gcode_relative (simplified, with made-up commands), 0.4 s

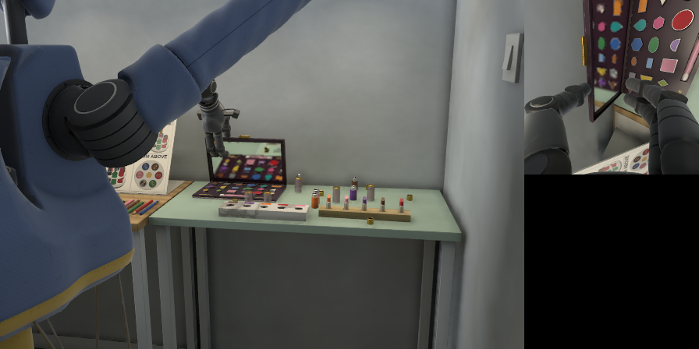R 760 10 162, 61 18 -77, -74 -22 -64, 58, tips 0 -47 177, 15 33 178, -15 33 178. Base. Camera -599 -966 459, 83 51 -24, 52 -86 -1

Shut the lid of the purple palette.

G91 G1 X-29.2 Y-9.0 Z-23.3 A-1.0 B4.2 C0.1 S24.9
M100 (thumb) 0.0 1.2 0.2
M100 (base) 0.1 0.0 0.0
